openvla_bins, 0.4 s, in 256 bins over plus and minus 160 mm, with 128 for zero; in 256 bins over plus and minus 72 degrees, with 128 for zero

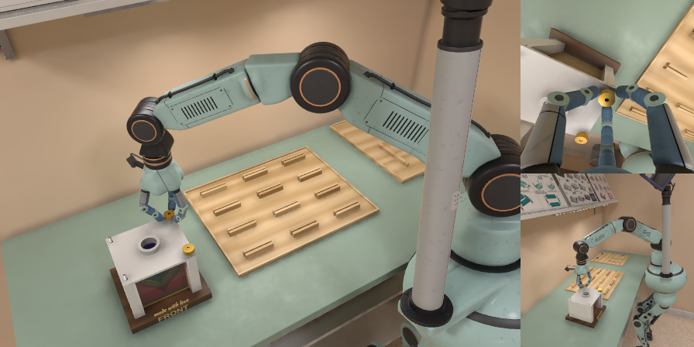R -213 92 1046, 2 78 62, 90 -29 33, 29, tips 0 -22 146, 19 12 146, -20 11 146. Base. Camera 876, -4 -78 -62

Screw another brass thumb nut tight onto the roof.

128 128 128 126 57 71 58 128 127 128 129 128 128 127 129 128 128 128 128
